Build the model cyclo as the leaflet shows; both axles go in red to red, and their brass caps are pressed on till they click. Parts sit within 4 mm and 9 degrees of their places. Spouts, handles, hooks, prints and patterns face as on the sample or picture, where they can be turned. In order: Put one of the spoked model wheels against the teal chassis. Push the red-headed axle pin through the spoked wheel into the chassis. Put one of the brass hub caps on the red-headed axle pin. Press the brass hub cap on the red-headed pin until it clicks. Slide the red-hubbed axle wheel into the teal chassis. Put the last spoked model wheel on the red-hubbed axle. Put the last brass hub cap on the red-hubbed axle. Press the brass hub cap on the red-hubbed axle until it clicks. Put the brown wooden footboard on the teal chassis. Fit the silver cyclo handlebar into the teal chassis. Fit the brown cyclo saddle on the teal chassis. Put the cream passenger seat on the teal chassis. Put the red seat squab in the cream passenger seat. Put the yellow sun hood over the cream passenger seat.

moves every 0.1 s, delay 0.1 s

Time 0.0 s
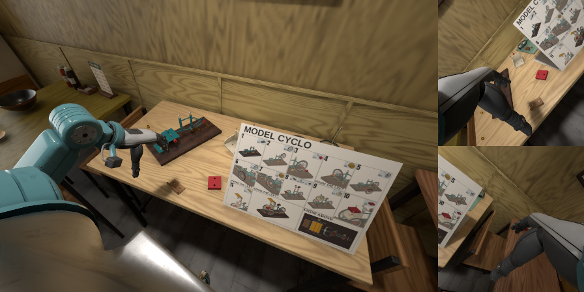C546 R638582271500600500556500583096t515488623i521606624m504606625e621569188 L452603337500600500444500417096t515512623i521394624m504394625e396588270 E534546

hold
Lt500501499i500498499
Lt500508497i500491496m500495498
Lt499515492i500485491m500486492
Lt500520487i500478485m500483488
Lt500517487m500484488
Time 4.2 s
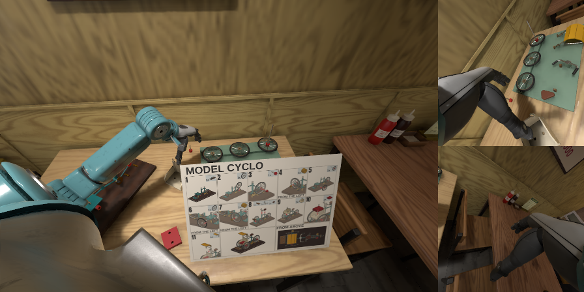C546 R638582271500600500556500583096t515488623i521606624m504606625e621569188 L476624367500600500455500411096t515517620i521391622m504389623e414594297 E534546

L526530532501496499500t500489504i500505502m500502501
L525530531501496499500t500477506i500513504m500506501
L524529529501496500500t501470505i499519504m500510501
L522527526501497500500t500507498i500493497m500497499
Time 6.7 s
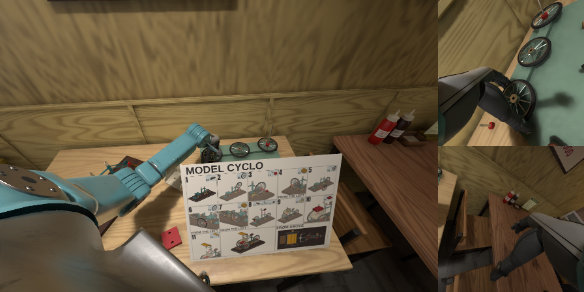C546 R638582271500600500556500583096t515488623i521606624m504606625e621569188 L494654389494600501464498407093t515509624i521400625m504401625e445599308 E534546

Lt501488503i500511503m500504501
L500498500t501479504i500513503m500507501
L500492500i499513502
L500485500t500477504i499517500m500509499
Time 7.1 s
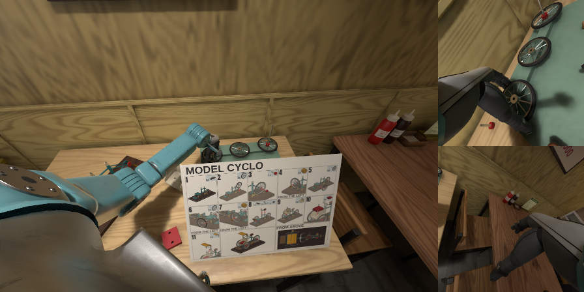C546 R638582271500600500556500583096t515488623i521606624m504606625e621569188 L494653389494600501464498407092t515510624i522402626m504403626e444599308 E534546

L500481500
L500482500
L500489500t500477504m501507500
hold
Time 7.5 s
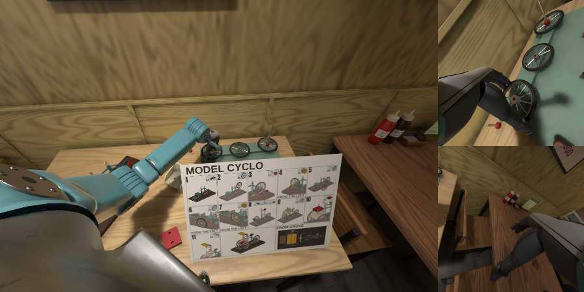C546 R638582271500600500556500583096t515488623i521606624m504606625e621569188 L494646389494600501464498407091t515511624i521404625m504405625e443598309 E534546

hold
hold
L493497500500501503500
L484494501500503506500
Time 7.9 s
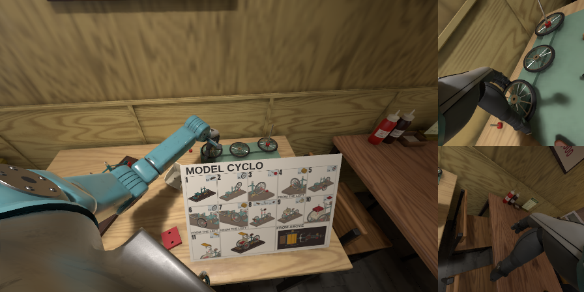C546 R638582271500600500556500583096t515488623i521606624m504606625e621569188 L494646389494600501464498407091t515510624i521404625m504405625e443598309 E534546

L474490501500505510500
L467488500500506514500
L463487499501507516500
L463488498501507517500
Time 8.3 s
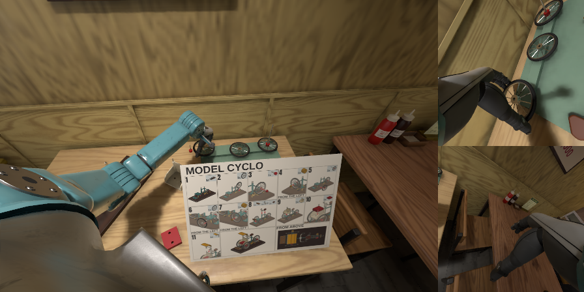C546 R638582271500600500556500583096t515488623i521606624m504606625e621569188 L483642389480598502459493409091t515510624i521404625m504405625e437595311 E534546

L464489498500507517500
L465491497500506518500
L467492496500506518500
L469493495500506518500
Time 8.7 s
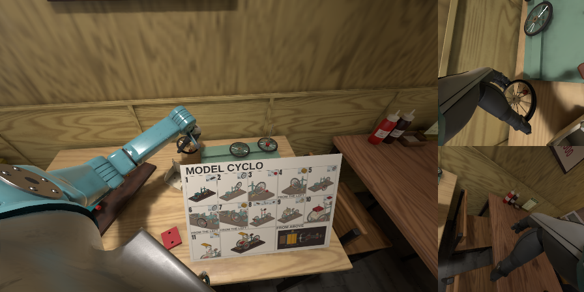C546 R638582271500600500556500583096t515488623i521606624m504606625e621569188 L467637388457590506453483414091t515510624i521404625m504405625e427591312 E534546

L470495495500506518500
L471497495500506517500
L472497495500506517500
L473498494499506518500
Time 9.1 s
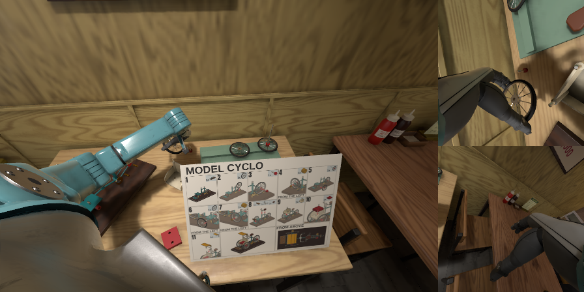C546 R638582271500600500556500583096t515488623i521606624m504606625e621569188 L453634387436576511451471418091t515510624i521404625m504405625e421587312 E534546

L474499495499506518500
L475500495500505518500
L475501494500505518500
L476502494500506518500
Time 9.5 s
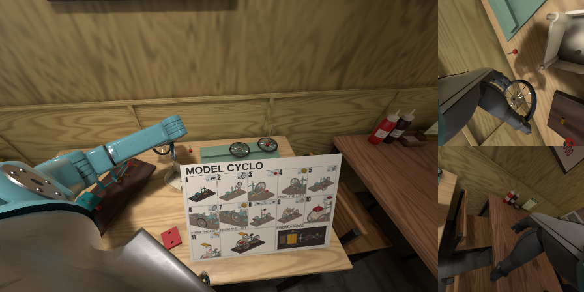C546 R638582271500600500556500583096t515488623i521606624m504606625e621569188 L441633385419557517454458422091t515510624i521404625m504405625e416584311 E534546

L477503495499506518500
L477503496499505518500
L477504496499505518500
L478504496500505518500
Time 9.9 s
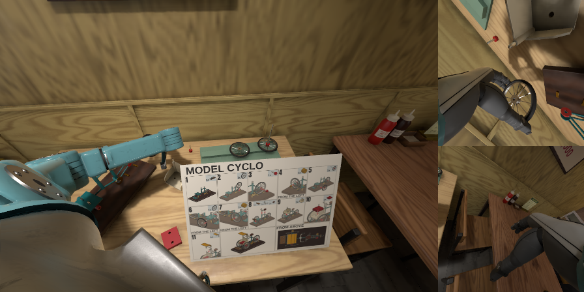C546 R638582271500600500556500583096t515488623i521606624m504606625e621569188 L430633383409534524460445426091t515510624i521404625m504405625e412583310 E534546

L478505496500505518500
L478505497499505517500
L480505498499505516500t502477504
L482505498499505515500
